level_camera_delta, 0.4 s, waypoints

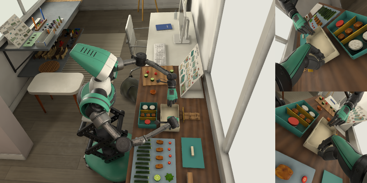R 140 1290 967, 1 100 1, 9 -1 100, 0, tips 15 42 124, 24 55 125, 6 55 125, -10 42 56, -22 42 51. L 160 1290 1190, 1 100 -1, 9 1 100, 0, tips 15 -40 124, 24 -53 125, 7 -53 126, -10 -42 56, -22 -41 51. Base. Camera 2214, -5 69 72, 100 7 0

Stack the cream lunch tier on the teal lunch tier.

R441445519500500500500t503521490i497489496m499490495r500500500l501499501 L442447519500500500500t502480491i498509496m499511494r500500500l500500500 B500500500
